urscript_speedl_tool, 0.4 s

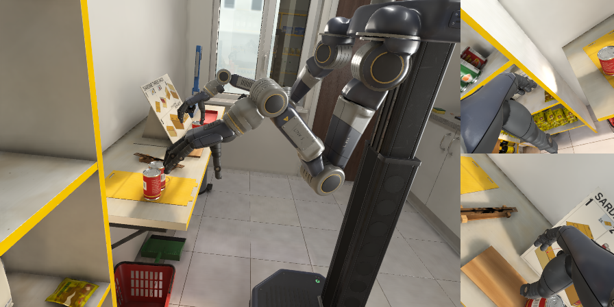R -139 375 1212, -9 99 -4, -97 -10 -23, 72, tips 15 3 125, 23 90 126, 6 90 125, -10 40 66, -21 39 60. L -58 302 595, -18 98 -2, 98 18 10, 96, tips 15 12 123, 21 -106 124, 4 -106 125, -13 -107 122, -28 -104 102. Camera 1348, 3 39 92, 100 -9 0

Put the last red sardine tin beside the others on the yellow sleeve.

speedl(in_tool([-0.191, -0.081, -0.021, -0.02, 0.00, -0.04]), a=5) # right
rq_move(63) # right
set_thumb([0.000, 0.000, 0.000]) # right
set_index([0.000, 0.000, 0.000]) # right
set_middle([0.000, 0.000, 0.000]) # right
set_ring([0.000, 0.000, 0.000]) # right
set_little([0.000, 0.000, 0.000]) # right
speedl(in_tool([0.001, 0.000, 0.000, 0.00, 0.00, 0.00]), a=5) # left
rq_move(0) # left
set_thumb([0.000, 0.000, 0.000]) # left
set_index([0.000, 0.000, 0.000]) # left
set_middle([0.000, 0.000, 0.000]) # left
set_ring([0.000, 0.000, 0.000]) # left
set_little([0.000, 0.000, 0.000]) # left
